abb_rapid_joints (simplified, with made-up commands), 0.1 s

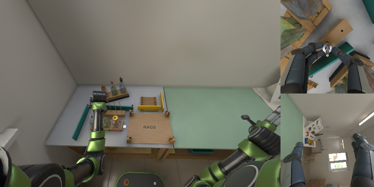R joints 53 0 141 1 -88 0, 393 -624 344, 61 -79 4, -2 3 100, 126, tips 0 -75 146, 12 74 147, -12 74 147. L joints 5 12 105 -22 -83 -149, 571 308 84, 0 0 -100, 76 65 0, 18, tips 0 20 144, 12 -18 145, -12 -13 146. Torso joints 561. Base. Camera 112 2 805, 66 2 -75, 3 -100 0
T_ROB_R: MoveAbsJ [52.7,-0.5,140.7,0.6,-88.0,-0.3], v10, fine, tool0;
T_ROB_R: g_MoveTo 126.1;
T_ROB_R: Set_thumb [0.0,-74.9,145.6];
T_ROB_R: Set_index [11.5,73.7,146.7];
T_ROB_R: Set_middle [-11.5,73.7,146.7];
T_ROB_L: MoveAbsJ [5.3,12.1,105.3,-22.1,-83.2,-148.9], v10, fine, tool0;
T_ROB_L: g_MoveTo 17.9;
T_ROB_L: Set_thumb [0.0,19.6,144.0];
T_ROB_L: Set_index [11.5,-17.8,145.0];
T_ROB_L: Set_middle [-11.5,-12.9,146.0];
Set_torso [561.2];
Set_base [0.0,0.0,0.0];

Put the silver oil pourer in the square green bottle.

T_ROB_R: Set_index [11.5,73.6,146.8];
T_ROB_R: Set_middle [-11.5,73.6,146.8];
T_ROB_L: MoveAbsJ [4.7,12.2,114.2,-20.9,-91.2,-153.3], v400, fine, tool0;
T_ROB_L: g_MoveTo 2.8;
T_ROB_L: Set_thumb [0.0,14.8,142.3];
T_ROB_L: Set_index [11.5,-16.4,144.6];
T_ROB_L: Set_middle [-11.5,-6.7,143.8];
Set_base [0.0,0.1,0.0];
